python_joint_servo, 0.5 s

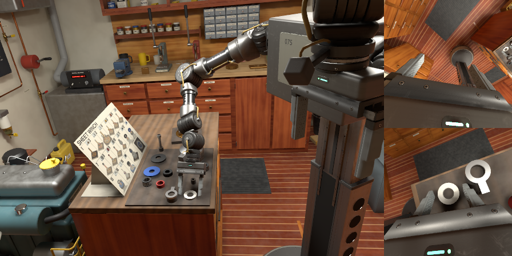R joints 59 44 -112 99 -9 -19 -111, 478 -184 26, 35 48 -80, 81 -59 0, 69. L joints -23 143 28 100 -73 45 131, 467 429 543, 0 0 -100, 0 -100 0, 110. Torso joints 935. Base. Camera 772 694 771, -31 -84 -44, -92 39 -9
right.servo_j([1.022, 0.762, -1.953, 1.724, -0.159, -0.340, -1.946])
right.gripper.move(0.069)
left.servo_j([-0.404, 2.488, 0.483, 1.742, -1.268, 0.781, 2.285])
left.gripper.move(0.110)
torso.move(0.935)
base.move(0.000, 0.000, 0.000)

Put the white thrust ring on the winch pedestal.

right.servo_j([1.020, 0.761, -1.953, 1.722, -0.156, -0.340, -1.948])
right.gripper.move(0.039)
